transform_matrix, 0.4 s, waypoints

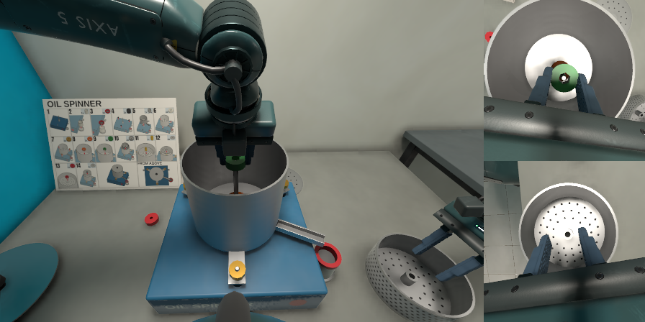R 284 -386 97, -7 40 -92, 99 17 0, 41. L 409 -1 272, 37 0 -93, -1 -100 0, 35. Base. Head -2 38. Camera 115 -3 494, 79 -3 -62, -3 -100 0
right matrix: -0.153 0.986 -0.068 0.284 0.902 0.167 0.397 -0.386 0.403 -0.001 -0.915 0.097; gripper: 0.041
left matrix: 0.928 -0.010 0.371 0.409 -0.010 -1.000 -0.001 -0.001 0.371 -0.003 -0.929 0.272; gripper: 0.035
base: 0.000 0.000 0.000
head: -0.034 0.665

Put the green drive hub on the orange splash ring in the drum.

right gripper: 0.040
left matrix: 0.931 0.006 0.365 0.409 0.004 -1.000 0.005 -0.001 0.365 -0.003 -0.931 0.229; gripper: 0.027
head: -0.033 0.665
